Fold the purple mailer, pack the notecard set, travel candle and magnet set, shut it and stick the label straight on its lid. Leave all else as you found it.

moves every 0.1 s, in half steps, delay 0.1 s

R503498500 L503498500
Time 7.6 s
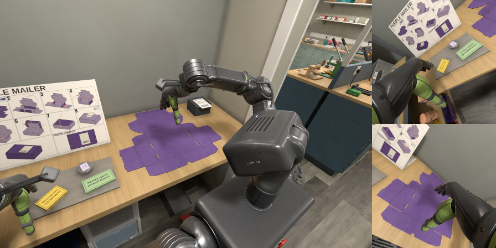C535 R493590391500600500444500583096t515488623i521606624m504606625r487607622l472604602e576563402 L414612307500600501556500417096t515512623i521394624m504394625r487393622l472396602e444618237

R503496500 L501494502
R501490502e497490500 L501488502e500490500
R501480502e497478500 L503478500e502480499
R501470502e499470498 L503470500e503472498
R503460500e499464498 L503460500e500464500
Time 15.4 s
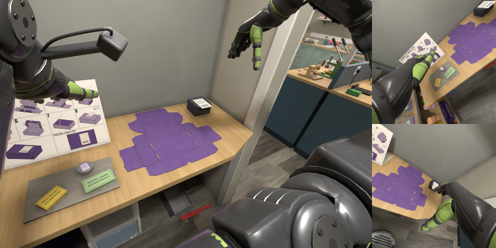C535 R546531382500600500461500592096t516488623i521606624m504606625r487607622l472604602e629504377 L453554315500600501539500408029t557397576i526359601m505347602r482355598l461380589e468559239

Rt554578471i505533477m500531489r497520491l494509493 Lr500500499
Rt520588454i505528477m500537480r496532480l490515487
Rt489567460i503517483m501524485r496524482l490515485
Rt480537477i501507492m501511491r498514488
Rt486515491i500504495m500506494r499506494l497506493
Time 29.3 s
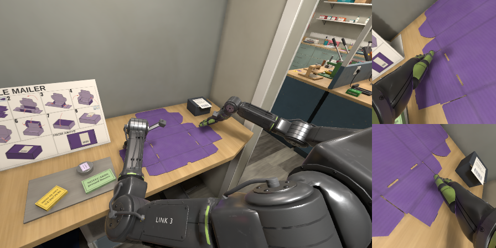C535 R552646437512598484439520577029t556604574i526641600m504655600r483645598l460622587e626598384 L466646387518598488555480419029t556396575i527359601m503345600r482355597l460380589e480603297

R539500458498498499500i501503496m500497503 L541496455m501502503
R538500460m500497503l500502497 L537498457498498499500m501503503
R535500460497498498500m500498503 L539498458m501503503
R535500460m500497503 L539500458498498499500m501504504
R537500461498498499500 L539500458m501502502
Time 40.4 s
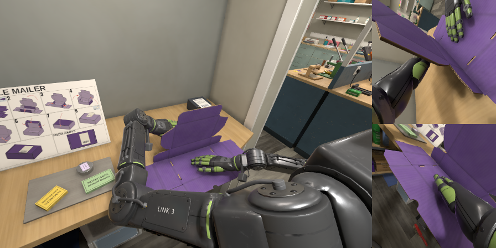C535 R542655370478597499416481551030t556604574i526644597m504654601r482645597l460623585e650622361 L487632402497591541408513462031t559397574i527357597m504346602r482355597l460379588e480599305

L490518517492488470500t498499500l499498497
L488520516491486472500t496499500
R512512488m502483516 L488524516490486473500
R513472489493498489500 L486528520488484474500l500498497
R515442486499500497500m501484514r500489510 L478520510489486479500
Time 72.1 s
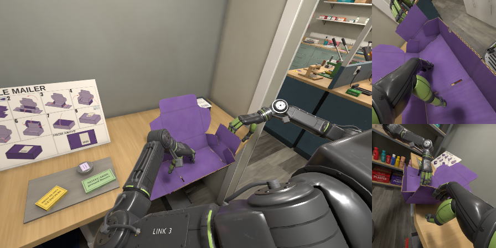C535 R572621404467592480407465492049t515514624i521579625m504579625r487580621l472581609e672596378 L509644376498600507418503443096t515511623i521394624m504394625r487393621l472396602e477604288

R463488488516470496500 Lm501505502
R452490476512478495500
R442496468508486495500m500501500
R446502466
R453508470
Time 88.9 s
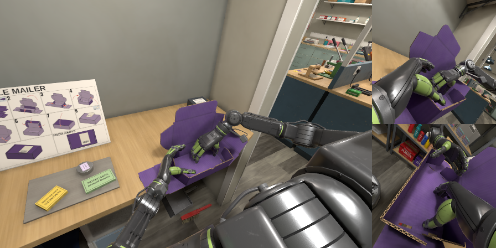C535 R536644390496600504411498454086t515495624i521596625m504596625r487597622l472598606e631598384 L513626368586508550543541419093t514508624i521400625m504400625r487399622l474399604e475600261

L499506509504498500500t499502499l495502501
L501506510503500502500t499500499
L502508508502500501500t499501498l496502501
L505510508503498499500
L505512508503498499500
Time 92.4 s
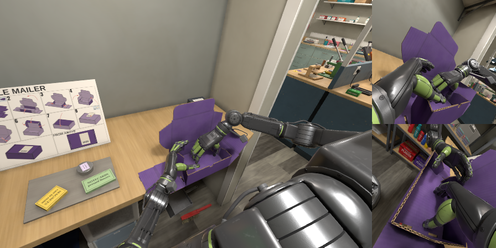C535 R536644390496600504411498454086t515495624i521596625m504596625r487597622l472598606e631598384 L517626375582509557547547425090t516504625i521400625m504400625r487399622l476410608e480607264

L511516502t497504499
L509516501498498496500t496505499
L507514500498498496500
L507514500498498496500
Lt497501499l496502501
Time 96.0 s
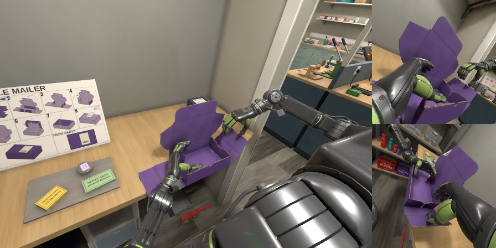C535 R566615401480597488403478489049t515515624i520579625m504579626r487580622l473582609e666591384 L520627376581509558550543425090t517505625i521400625m504400625r487399622l478408607e481609263

R559508514479528511500 Lt493504498
R559508514480528509500e566492463 Ll494503501
R561508515480528509500e564486463 L501522494500500496500l493503501
R558508516479526511500e560486461 L501524494
R557510513478526510500 Lt494506497
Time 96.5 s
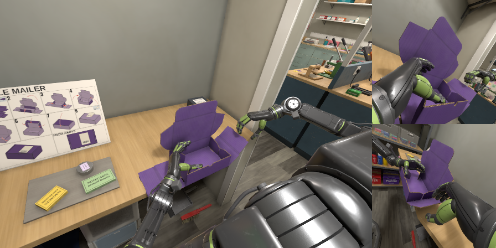C535 R583616405465591477407469520049t515515624i520579625m504579626r487580622l473582609e685590373 L520627376581509558549544425090t515505625i521400625m504400625r487399622l477408607e481609263

R548516512479528508500 Ll494503502
R536524510477528507500 Ll494504502
R523536504475526506500 Lt494507497
R511544502476526505500 Ll495505502
R504546500475526504500 Ll495505502
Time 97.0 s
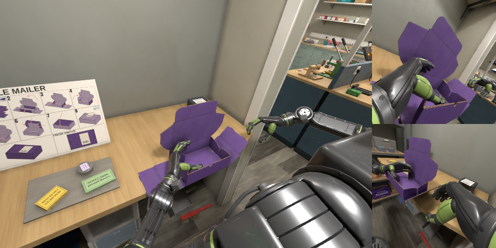C535 R595622407450581470419469549049t515515624i520579625m504579626r487580622l473582609e696588364 L520627376581509558549544425091t514505624i521400625m504400625r487399622l476409607e481609263

R501546498475524504500 Lt495505498
R474542485485516502500 Lt496505498
R441534470 Lt497504498
R447516476
R477504488 Lt496504499
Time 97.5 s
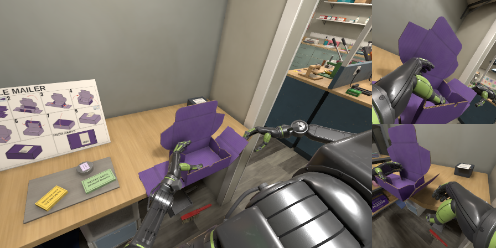C535 R589634405442574466430476567049t515515624i520579625m504579626r487580622l473582609e694593362 L520627376581509558549544425090t515505624i521400625m504400625r487399622l477410607e481609263

R495498497 Lt496503499
hold
Ll495503501
R498498499500498500500
R493492500507492500500 L498524492t494506498
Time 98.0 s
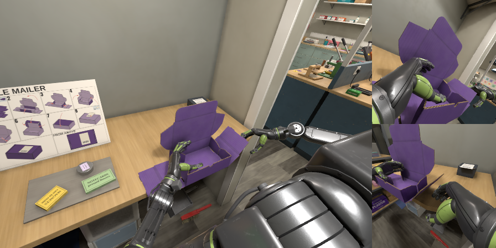C535 R587635403442574466430476567049t515515624i520579625m504579626r487580622l473582609e693594362 L520627376581509558549544425087t518502625i521400625m504400625r487399622l477410608e481609263

R487484499517484499500
R481476500523476500500 L496524491t494507498
R481476500524474498500 L494522490
R479476499524474498500
R478476498523474497500
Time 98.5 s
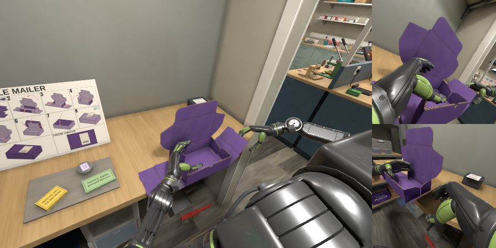C535 R584631404448580469420467550049t515515624i520579625m504579626r487580622l473582609e690596365 L520627376581509558549544425088t518503625i521400625m504400625r487399622l477411607e481608263

R476476497523474497500 Lt494506498
R476478497523472497500 Ll495503501
R474480496521472496500 Lt494507498
R473480495521472496500 Ll496502501
R470480496521470496500
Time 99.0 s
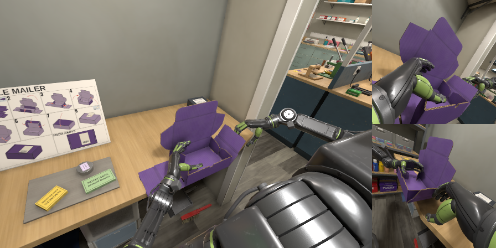C535 R578625404458587475410462521049t515515624i520579625m504579626r487580622l473582609e682597371 L520627376581509558549543425089t518504625i521400625m504400625r487399622l477412608e481608263

R470480496519470495500e461492530 Lt494506498
R468482495519472495500e461490530
R468486495518470497500i501501500
R466490491515468498500 Ll495502501
R464490490515468498500
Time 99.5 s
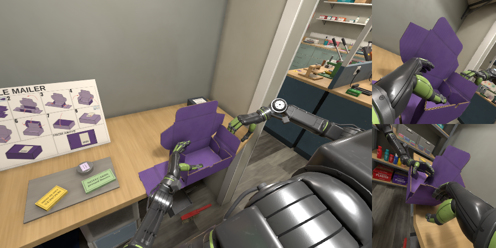C535 R571621403468593481407465488049t515515624i521579625m504579626r487580622l473582609e671596379 L520627376581509558550543425091t518506625i521400625m504400625r487399622l478411608e481608263

R464492490515468498500m500501499
R462492489515468498500
R463502488510474506500 Ll494501501
R464516486500480516500m500502500
R475518487495488516500
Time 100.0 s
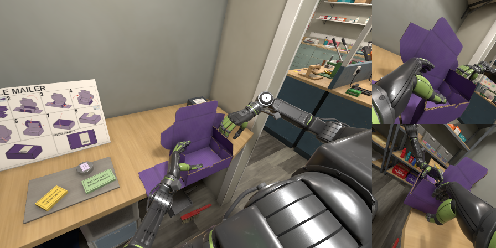C535 R561620401472595485415468457049t515515624i521580625m504578625r487580622l473582609e657595385 L520627376581509558550543425091t518506625i521400625m504400625r487399622l478411608e481608263

R488508493m500502501
hold
hold
R494508494497500505500t500505500i500496500m500494500r500493500l500493500
R492516490493498512500m500490500r500490500l500490500 Ll494501501
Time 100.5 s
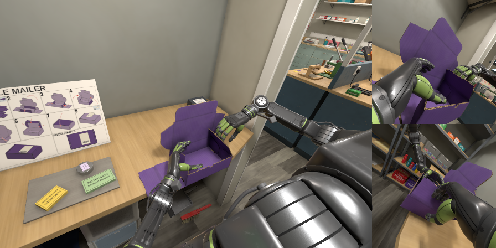C535 R558622399466592481420461454049t515515624i521578625m504579625r487580622l473582609e654598384 L520627376581509558549543425091t518506625i521400625m504400625r487399622l478411608e481608263

R490520489491498515500i500496500m500495500r500495500l500496500 L496518491
R488518488491498515500t500504500i500497501m500495500r500496500l500496500 L496512491
R486520489493498512500t500504500i500497501m500498500r500498500 L495506492
R486520489495496509500t500504500i500497501 L495502492
R487520490495496509500t500504500i500499500m500499500
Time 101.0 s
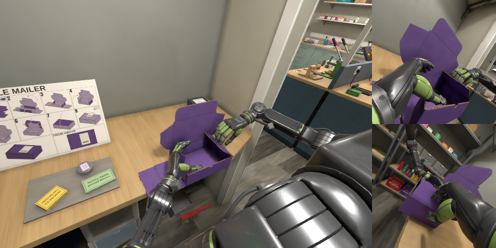C535 R555626397455585473427448456034t515521624i521571625m504570625r487571622l472573609e652604380 L519626375581509558549543424093t515508624i521400625m504400625r487399622l476411608e480608262

R489520491497496505500t501511498i500495499m500497500 Ll496500500
R491520492505494491500t500501500i500500499m500502501 L499506497t498501500
R491520492515490479500i500501500 Lt498500500l497499500
R491520492518490473500t500495501i500502501e481470524 Lt501498501
R491520495519492472500m500502501 Lt502497501l498500500
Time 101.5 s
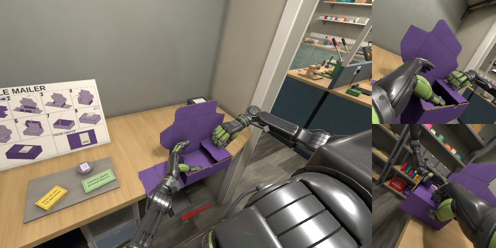C535 R552631396459587473428451450027t515526624i521568625m504569625r487570622l472572609e647604380 L519626375581508558550543425095t512510623i521400625m504400625r487399622l475411608e481608262

R493520496522496471500 Lt503497501
R494522494523498469500m500500501
R497524493522500471500m500499500
R499522495521500473500m500498500
R499514497513500482500t499501500i500497500
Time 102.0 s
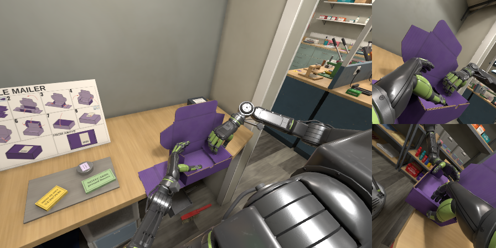C535 R551636395485598489422481441033t515523625i521571626m504571626r487570622l472572609e642597385 L519626375581507558550543425092t515507624i521400625m504400625r487399622l476410607e481608262

hold
Ri500497499m500499499
hold
R504500500501502503500t500501500m500494500r500495500l500495500
R506498501495502509500i500499500m500495500 L500504500
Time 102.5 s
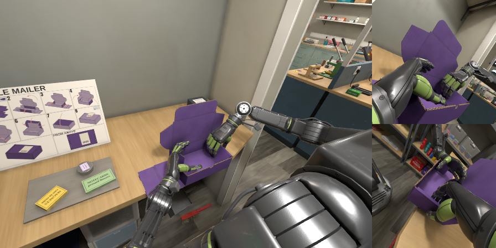C535 R551638395493600494420491440031t515523625i521570625m504569625r487570622l472572609e640596386 L519626375581507558550543425092t515507624i521400625m504400625r487399622l476410607e481608262

R510496503489502514500t501507499i500497500m500500499r500495500 L500506500
R510494506486502520500t502520495i500491498m500497498 L502508501l496501501
R512494507484500523500t503530489i499484495m500493496l500499500 L503510499
R510494506483500525500t503530488i499482494m501491497r501494498 L501510498
R507494504484500523500t502526489i499483494m501491497l500497500
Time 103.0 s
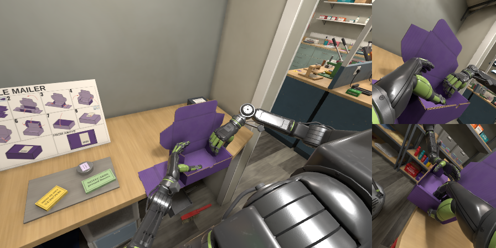C535 R553638396479597485422474443018t516533623i521566625m504566624r487565622l472567609e645600384 L519627375581507558550544425092t515507624i521400625m504400625r487399622l478409607e481608262

R506494506482500522500i500482494m501491497 L499510497l495502501
R508494507483500520500t502523491m500490497
R507494504489500514500t502522491
Ri499481493l501498499
hold
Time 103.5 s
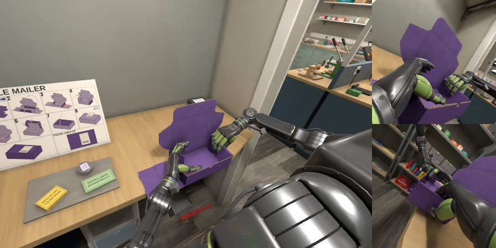C535 R553637397462588472429453448015t516536622i522566625m504565625r488564622l472565610e646604380 L519627375581508558550544426092t515507624i521400625m504400625r487399622l479409607e481608262

hold
R497494498507500492500t501511496i499490497m500495498r500497499l500499500 Ll493502501
R490494494515500483500t500501500i500501500m500500501r500501500l500500501
R487496490518500478500t500498500i500503500m500503500r500503500l500503500
R487502490519500476500t500498500i500504500m500504500r500504500l500505500 Ll493502502
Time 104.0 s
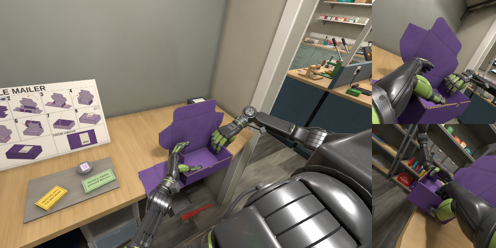C535 R553637396468592477426461445016t516534622i522566625m504565625r488564622l473564609e645603382 L519627375581508558550544425092t515507624i521400625m504400625r487399622l478409607e481608262

R489506491519500476500r500503500e486474520
R491508492520500474500i500501500 Ll493503502
R493512491520500475500t499505499
R493514491519500476500t499506498
R496510495512500484500t499507498
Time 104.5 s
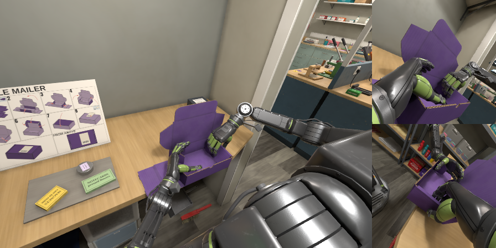C535 R551639395491599494420489441028t516527623i522571625m504569625r488568622l473569609e641596386 L519627375581508558550545426092t515507624i521400625m504400625r487399622l477408607e481608262

Rt499508498
Rt499501501i499499500m500499500r500497500l500498500 Ll493502501
Rt499504500i499497499m500498499
Rt500510498i499494499m500496499
R503504499t501522493i500489498m500494498
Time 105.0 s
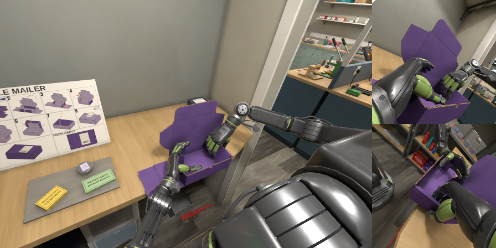C535 R551640395498600499420498441028t516526624i521571625m504569625r488566622l473568609e639595387 L519627375581508558550545426092t515507624i521400625m504400625r487399622l477408607e481608262

R504502500497500501500t503532488i500485496m500493498
R506498501492500509500t502528489m500494498
R506496501486500520500t502526490i499485496m501492498r500498500l500497500 Ll494503501
R507494504483500525500i499483495m501491497r500497500
R509492505480500525500t502525490i499482495m500489497r500497500l500496500
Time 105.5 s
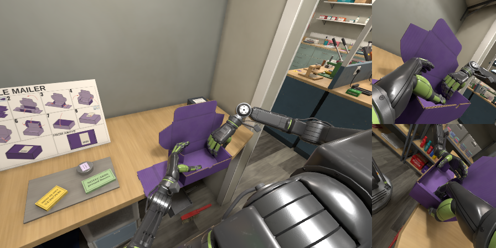C535 R552640396491599494420489441016t517535622i521567625m504566625r488564622l473567609e642597386 L519627375581508559550545426092t515507624i521400625m504400625r487399622l477408607e481608262

R509492505480500525500t502525489i499482494m500489496r500496500 Ll494504502
R509494505479500527500t502524490i499482494m500489496r500495498l500497500
R509494505480500525500i500483494r500494498 Ll494505502
R507496504484500523500 L503510499l494506502
R505496503489500514500t502521491i500485495m501493498r500498500l500498499
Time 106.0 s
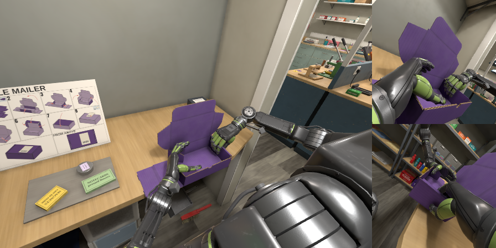C535 R553639397468592477426461445004t516541621i520561624m504559624r488559621l473562609e645603382 L518627375581508559550545426092t515507624i521400625m504400625r487399622l477408607e481608262

R503494502496500507500 Ll494505502
hold
hold
R501498498506500494500t502523489i499487495r500498499l500499500
R498504496513500482500
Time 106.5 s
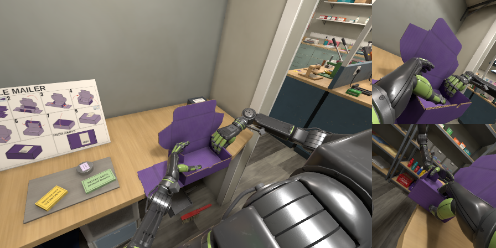C535 R553639397464590474428456446004t516539622i521560624m505558624r488558621l473562609e645604381 L518627375581508559550545426092t515507624i521400625m504400625r487399622l478410607e481608262

R496506495519500476500 Ll494504502
R497510494520500475500t502524489i500485495m500492497e492474518
R495512492521500473500
R495518492523500469500
R495524492522500471500
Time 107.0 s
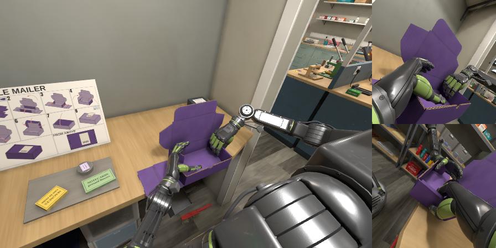C535 R553640397485598490421482441003t517540622i522559624m505558624r488557620l473561609e643598385 L519627375581508559550545426092t515507624i521400625m504400625r487399622l478410608e481608262

R497530494518500473500
R499530495510500483500t502525488r500499500 Lt500501500
Ll494503501
R502528497500500496500
Ll495503501
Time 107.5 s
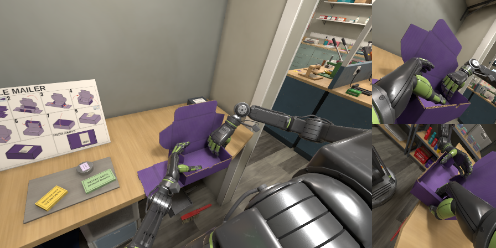C535 R552641397502600503420503441003t517539622i522558624m505557624r488556620l473561609e639593388 L519627375581508559550545426093t515507624i521400625m504400625r487399622l478410608e481608262

Lt500499500
hold
L500510500501500498500
L501514498504500500500
R502528497501500494500 L501516498505500503500l495503502
R500528496503500490500 L501520498507500504500l495503501
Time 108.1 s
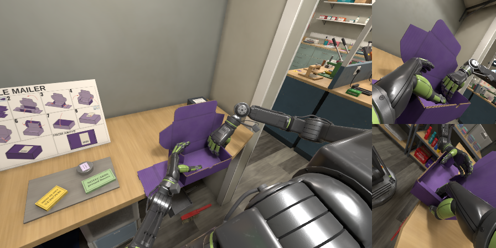C535 R552641397502600503419504441003t517539622i522558624m505557624r488556620l473561609e639593388 L519627375581507559549547427091t516506625i521400625m504400625r487399622l476411608e481609263

R500530496505498487500 Lt498502500l496503501
R500530496506498485500 Lt497502499
R500532496505500487500 Ll497501501
R502532497504500489500 Lt497502499l498501501
Lt496503499
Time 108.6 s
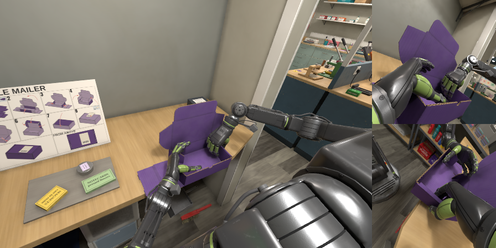C535 R552642396510599508420513441003t518538622i522557624m505556623r488556620l473561609e636592388 L519627375581510558547550427090t517505625i521400625m504400625r487399622l474412608e481609263

R504526498501500494500 Lt496503499l499501500
Lt496503499
Ll499501500
L501512498t498496500i500507501m500506500r500506500l497506502
L503480495502498497500t499488500i500514500m500512500r500512500l497508502
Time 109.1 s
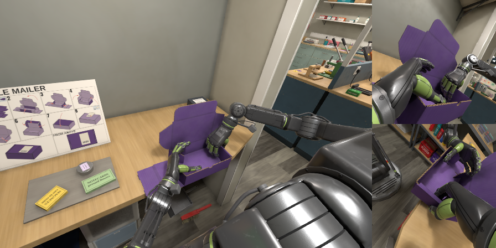C535 R552642396513599510421516441003t518538623i522557624m505556623r488556620l473561609e635591389 L519627375581510558547550427092t515507624i521400625m504400625r487399622l475411608e481609263

L510446492499494502500t500489500m500512500r500512500l497507501
L531444495491490511500t501490500i500510500m500512500r500512500l499503500
L554470495483488520500t501490500i500506500m500511500r500511500
L565486497480488523500t500491500i500506500m500505500r500505500
L567490498479488524500t500497500i500505500m500504500r500504500
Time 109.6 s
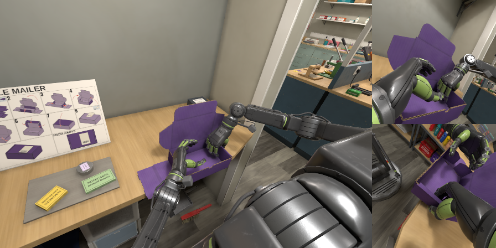C535 R552642396513599510421516441003t518538623i522557624m505555623r488556620l473561609e635591388 L525619373575522562547548426061t515492625i521416625m504417625r487416622l473419609e483608256

L567492498478486526500t500497500i500503500
L562494497478486526500t501490499i500506500m500504499
L559498498476486525500t500498500i500501500m500501500
L555504502476486525500i500499500
L551508505476486525500
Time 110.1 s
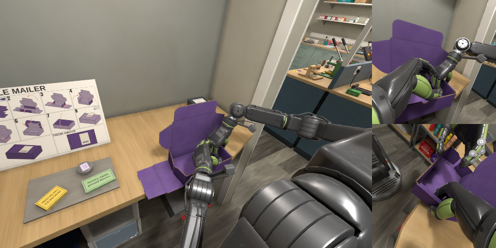C535 R552642396513599510421516441003t518538623i522557624m505555623r488556620l473561609e635591388 L543619372559551563546543422044t515482624i521423625m504422625r487420622l473418609e510626252

L550512506476486525500e585530541
L549514508476488525500e570522546
L546516509477488526500e554516553
L546526516480488523500e535512555
L544532524483490518500e519508558
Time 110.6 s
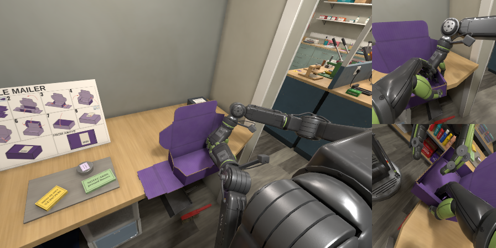C535 R552642396513599510421516441003t518538623i522557624m505555623r488556620l473561609e634591388 L555623373536576555546537419049t515485625i521421625m504421625r487420622l473418609e532634263

L528522519489494510500e507504539
Le501500514
R504526498
L497500498500502500500
hold
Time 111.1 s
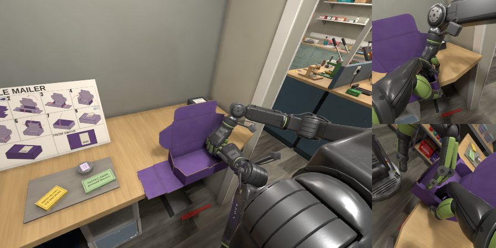C535 R552642396513599509421516441003t518538623i522557624m505555623r488556620l473561609e634591388 L561628377526583550547534419049t515485625i521421625m504421625r487420622l473418609e534635271

hold
L499498502
hold
L496502502
L495508504499500502500e485500502
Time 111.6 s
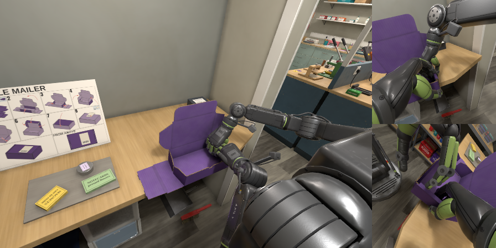C535 R552642396513599509421516441003t518538623i522557624m505555623r488556620l473561609e634591388 L561628377526583550547534418049t515485625i521421625m504421625r487420622l473418609e534635271

L495512504e476498505
L496514502e477498500
L497512501e479498499
L497510501e480498502
L497512501500500500500e479498504
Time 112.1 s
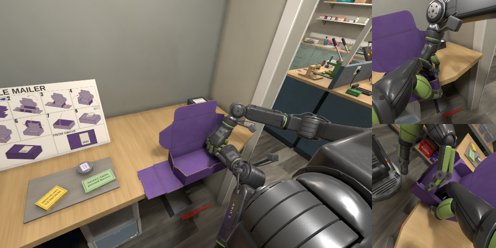C535 R552642396513599510421516441003t518538623i522557624m505555623r488556620l473561609e634591388 L561631377526583550546534418050t515485625i521420625m504421625r487420622l473418609e529634272

L497512501e479498504
L497512501e485498505
Li499502500
Li498503500
hold
